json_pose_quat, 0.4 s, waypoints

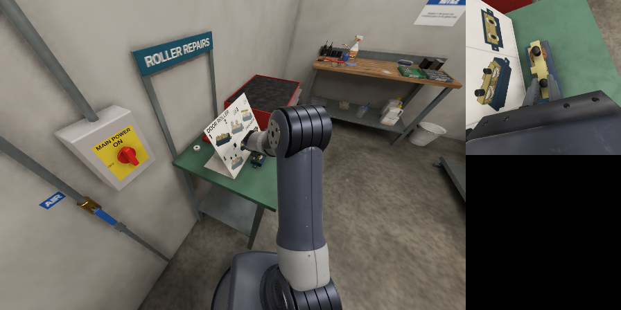R 635 83 71, 54 -23 -81, -36 -93 2, 18. Base. Camera 22 163 669, 69 7 -72, 11 -99 0
{"arm": {"position": [0.635, 0.083, 0.071], "rotation": [0.067, 0.936, -0.171, 0.299], "gripper": 0.018}, "base": [0.000, 0.000, 0.000]}

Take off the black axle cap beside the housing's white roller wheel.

{"arm": {"position": [0.636, 0.083, 0.079], "gripper": 0.000}}
